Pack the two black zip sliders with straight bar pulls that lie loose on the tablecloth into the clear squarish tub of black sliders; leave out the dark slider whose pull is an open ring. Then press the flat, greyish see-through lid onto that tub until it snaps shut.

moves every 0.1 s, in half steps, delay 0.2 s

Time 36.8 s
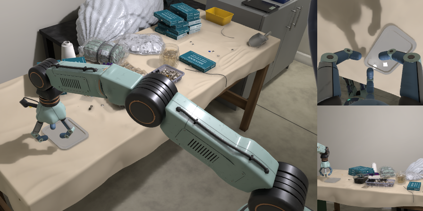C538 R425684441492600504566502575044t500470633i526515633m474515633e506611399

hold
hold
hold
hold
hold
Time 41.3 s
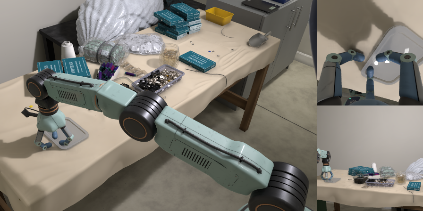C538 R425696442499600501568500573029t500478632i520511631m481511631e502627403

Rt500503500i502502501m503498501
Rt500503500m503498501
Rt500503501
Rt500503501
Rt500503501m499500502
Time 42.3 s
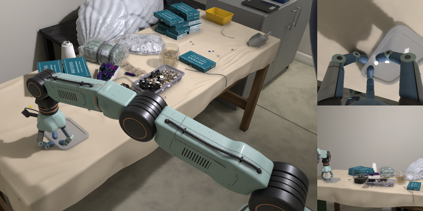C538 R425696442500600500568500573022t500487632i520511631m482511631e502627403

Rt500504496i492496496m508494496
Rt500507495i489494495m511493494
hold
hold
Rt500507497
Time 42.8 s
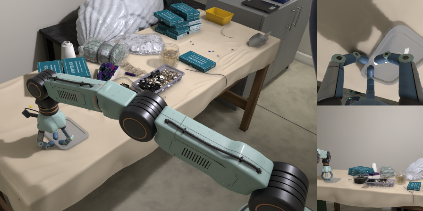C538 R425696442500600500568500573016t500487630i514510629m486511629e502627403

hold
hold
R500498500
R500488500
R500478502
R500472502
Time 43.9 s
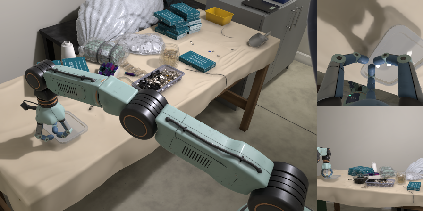C538 R425687443500600500568500573012t500487632i512510629m490510629e503625404

R560460563507504512500
R565470568508504510500
R565476568506506508500
R567484570
R567494570498504500500
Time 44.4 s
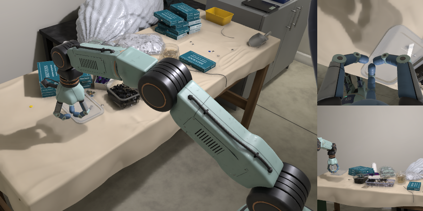C538 R439675458490599507571502571011t500488633i511510629m491510629e515601404

R566504572495506495500
R564506572496506493500
R565508570496506491500
R565508570494504492500
R563508570494504492500
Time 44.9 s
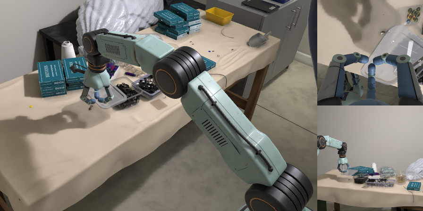C538 R457674478492599506574502567011t500488633i511510629m491510629e523599414

R558508564496504493500
R547506551498504493500
R532504535497504495500
R516502517
hold
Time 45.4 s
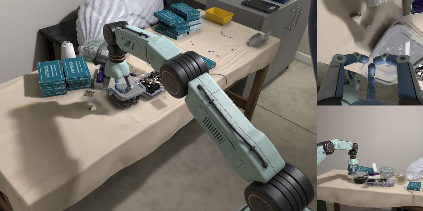C538 R473676496499600501577500564011t500488633i511510629m491510629e527609427

R500500500
hold
hold
hold
hold
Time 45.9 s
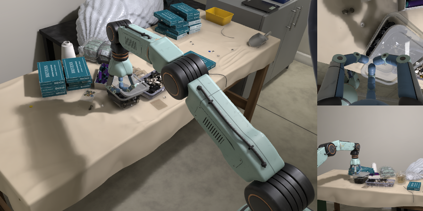C538 R476676498500600500578500563011t500488633i511510629m491510629e528611429

hold
hold
hold
hold
hold
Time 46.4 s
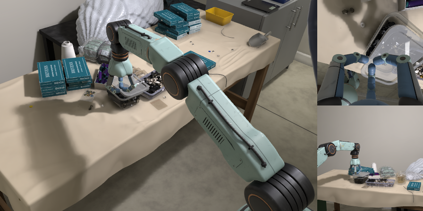C538 R475676498500600500578500563011t500488633i511510629m491510629e528611429

hold
hold
R484504504
R471510509498502501500
R471514509
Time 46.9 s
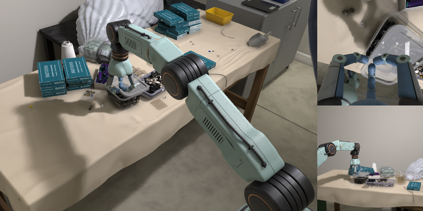C538 R475676498500600500578500563011t500488633i511510629m491510629e528611429

R480514505500500502500
R489512501
R496512501
R500512502
R500512500
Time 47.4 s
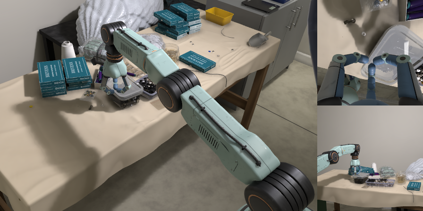C538 R470679500499600499578501562011t500488633i511510629m491510629e526627434

hold
hold
hold
Rt500508495i499495498m502494498
Rt500509495i499495499
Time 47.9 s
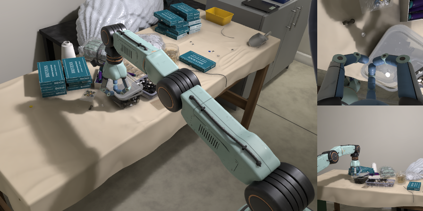C538 R470681500498600500578501562010t500488632i510510628m492510628e526626433

Rt500506498i498498500m502497500
Rt500506497i497498499
Rt500507496i496497498m504496498
R501502502t500497502i501500505m498499505
hold
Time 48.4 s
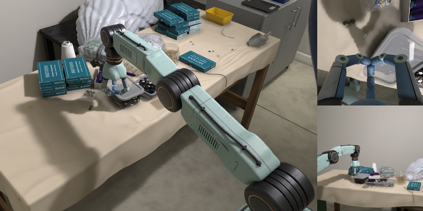C538 R469681499498600500578502562000t500494631i508505628m494506627e525626433

Ri500500505m499499505
Ri499499503m501499503
R498506500498500500500i498499502m502498502
Ri497498501m503498501
Ri496498501
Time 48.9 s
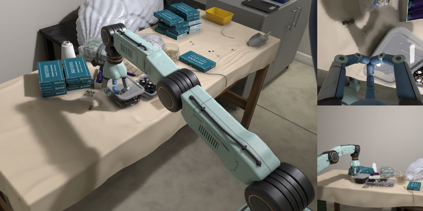C538 R470680500498600500578501562001t500491633i508504631m494504631e526626433

R499508498t500503499i498499499m502499499
Rt500507496i493497495m507496495
hold
Rt500502499i497499499m502499499
hold
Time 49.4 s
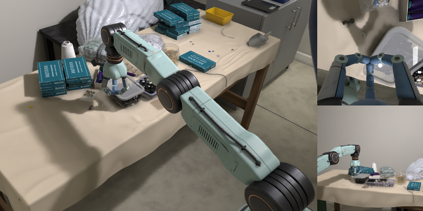C538 R470680500498600499578502562000t500491633i507503632m495503632e526628434

Rt500501499i498499499
hold
Rm501498499
Ri499498499
hold
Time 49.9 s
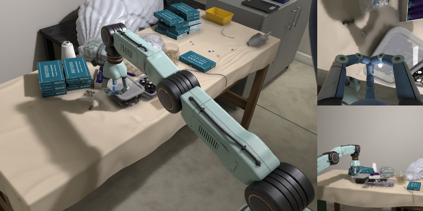C538 R470680500499600499578502562000t500492633i507504632m495503632e526628434

hold
hold
hold
hold
hold
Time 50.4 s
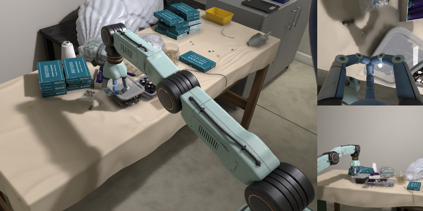C538 R470680500499600499578502562000t500492632i507504631m494503631e526628434

hold
hold
hold
hold
hold
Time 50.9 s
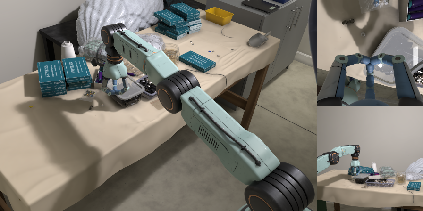C538 R470680500499600499578502562000t500492632i507504631m494503631e526628434

Ri499498499m500498499
hold
hold
hold
Rt500502499
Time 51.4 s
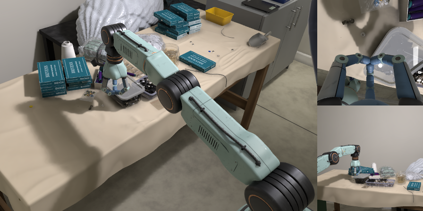C538 R470680500499600499578502562000t500492632i507504631m494503631e526628434

hold
hold
hold
hold
hold
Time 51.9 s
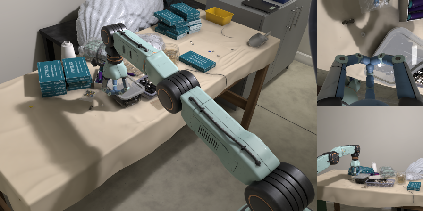C538 R470680500499600499578502562000t500492632i507504631m494503631e526628434

Rm501498500
hold
hold
hold
hold
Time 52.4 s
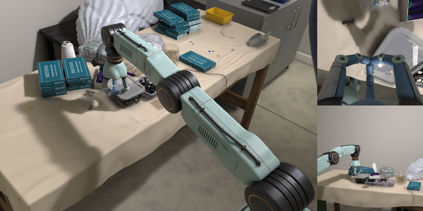C538 R470680500499600499578502562000t500492632i507504631m494503631e526628434

hold
hold
hold
hold
hold
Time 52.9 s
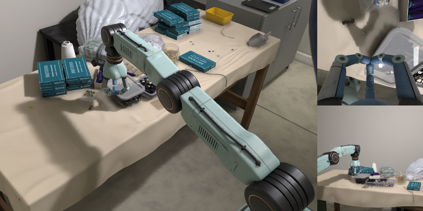C538 R470680500499600499578502562000t500492632i507504631m494503631e526628434

hold
hold
hold
hold
hold
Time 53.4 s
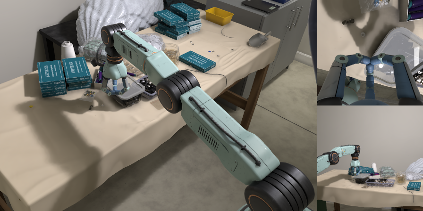C538 R470680500499600499578502562000t500492632i507504631m494503631e526628434

hold
hold
Ri498498500
hold
hold
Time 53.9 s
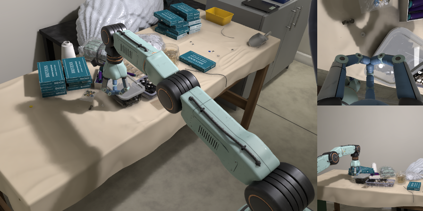C538 R470680500499600499578502562000t500492632i507504631m494503631e526628434

hold
hold
hold
hold
hold
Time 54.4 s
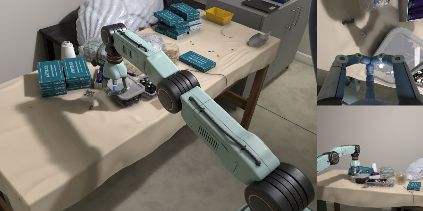C538 R470680500499600499578502562000t500492632i507504632m494503631e526628434

hold
hold
hold
hold
Ri498498499
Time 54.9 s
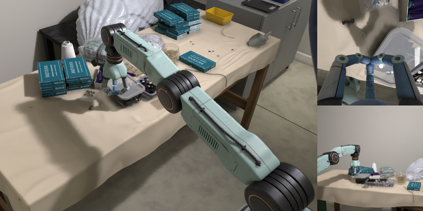C538 R470680500499600499578501562000t500492632i507504632m494503631e526628434

hold
Rm502498499
hold
hold
hold
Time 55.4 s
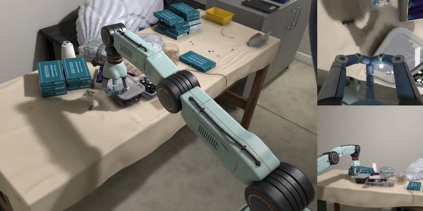C538 R470680500499600499578502562000t500492632i507504632m494503631e526628434

hold
hold
hold
hold
hold
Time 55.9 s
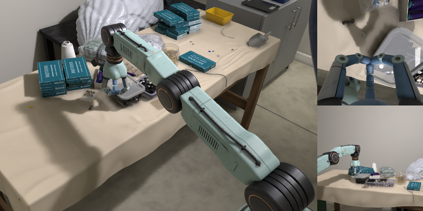C538 R470680500499600499578502562000t500492632i507504631m494503631e526628434

hold
hold
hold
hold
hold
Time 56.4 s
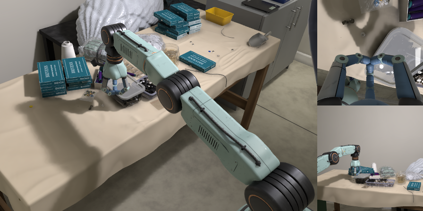C538 R470680500499600499578502562000t500492632i507504631m494503631e526628434

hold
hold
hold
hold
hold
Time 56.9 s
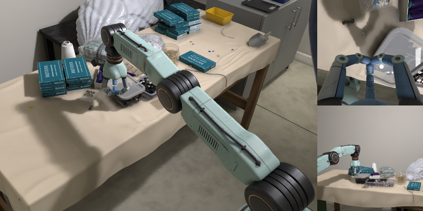C538 R470680500499600499578502562000t500492632i507504631m494503631e526628434

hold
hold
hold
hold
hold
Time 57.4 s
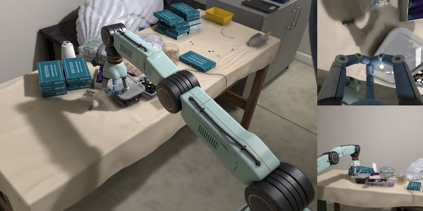C538 R470680500499600499578502562000t500492632i507504631m494503631e526628434

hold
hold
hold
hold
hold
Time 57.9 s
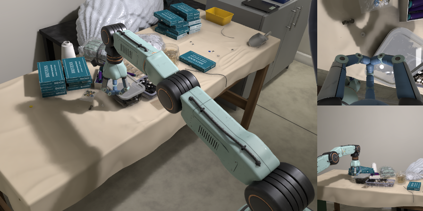C538 R470680500499600499578501562000t500492632i507504631m494503631e526628434

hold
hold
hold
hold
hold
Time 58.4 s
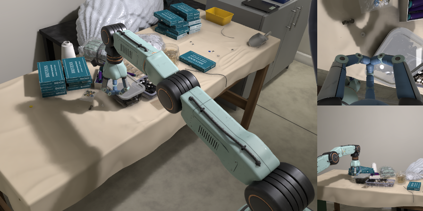C538 R470680500499600499578501562000t500492632i507504631m494503631e526628434

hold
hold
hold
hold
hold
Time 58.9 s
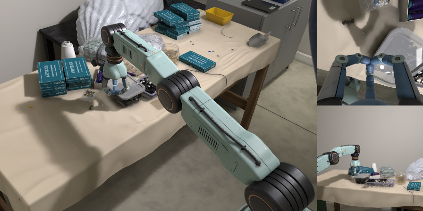C538 R470680500499600499578502562000t500492632i507504631m494503631e526628434

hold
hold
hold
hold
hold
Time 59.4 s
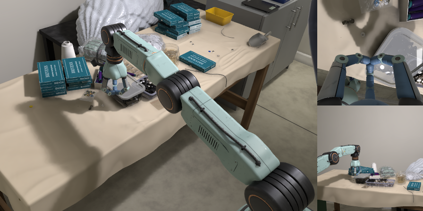C538 R470680500499600499578502562000t500492632i507504631m494503631e526628434

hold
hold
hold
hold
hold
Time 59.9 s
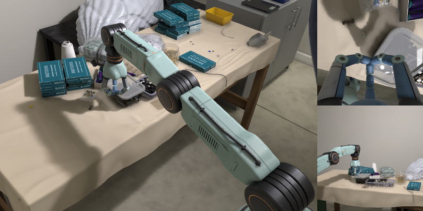C538 R470680500499600499578502562000t500492632i507504631m494503631e526628434

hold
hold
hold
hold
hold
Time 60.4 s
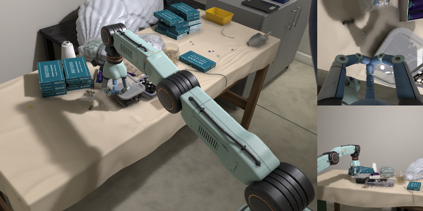C538 R470680500499600499578502562000t500492632i507504631m494503631e526628434

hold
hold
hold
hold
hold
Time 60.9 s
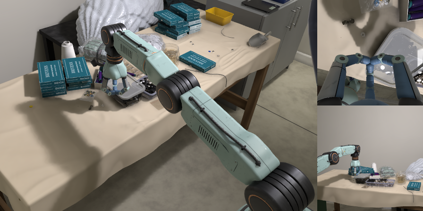C538 R470680500499600499578502562000t500492632i507504631m494503631e526628434

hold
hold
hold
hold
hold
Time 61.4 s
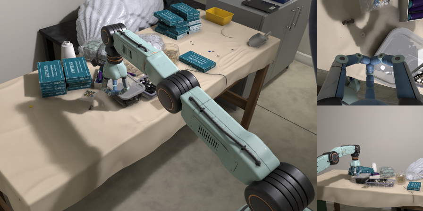C538 R470680500499600499578502562000t500492632i507504631m494503631e526628434

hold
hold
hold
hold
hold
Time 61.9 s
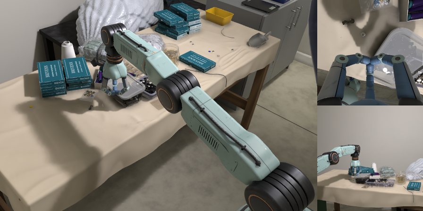C538 R470680500499600499578501562000t500492632i507504631m494503631e526628434

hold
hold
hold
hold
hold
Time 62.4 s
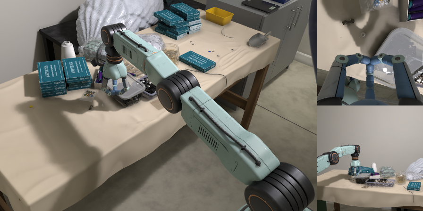C538 R470680500499600499578501562000t500492632i507504631m494503631e526628434

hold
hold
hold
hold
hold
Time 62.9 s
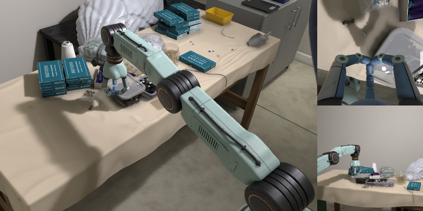C538 R470680500499600499578501562000t500492632i507504631m494503631e526628434

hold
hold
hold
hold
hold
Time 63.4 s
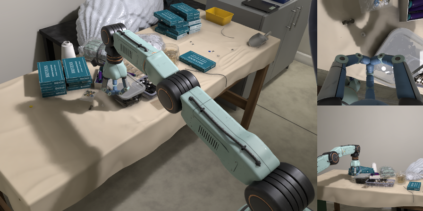C538 R470680500499600499578501562000t500492632i507504631m494503631e526628434

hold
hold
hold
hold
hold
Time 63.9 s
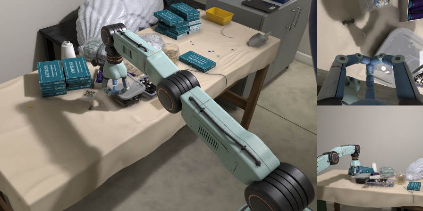C538 R470680500499600499578501562000t500492632i507504631m494503631e526628434

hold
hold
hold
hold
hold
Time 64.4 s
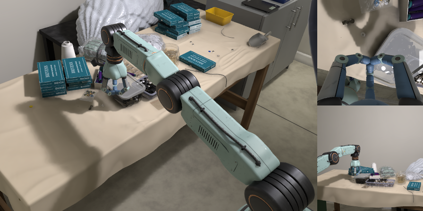C538 R470680500499600499578501562000t500492632i507504631m494503631e526628434

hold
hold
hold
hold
Ri499498499
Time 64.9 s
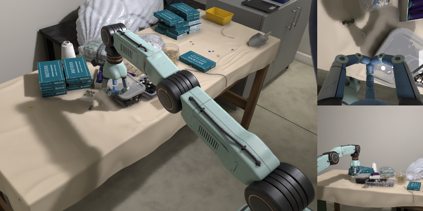C538 R470680500499600499578501562000t500492632i507504631m494503631e526628434

hold
hold
Rm501498500
hold
hold
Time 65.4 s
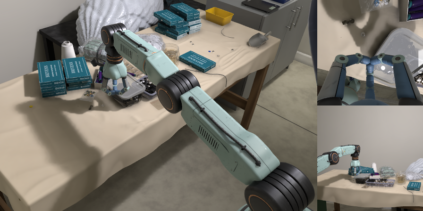C538 R470680500499600499578501562000t500492632i507504631m494503631e526628434

hold
hold
hold
hold
hold
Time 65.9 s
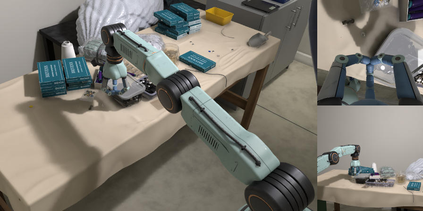C538 R470680500499600499578501562000t500492632i507504631m494503631e526628434

hold
hold
hold
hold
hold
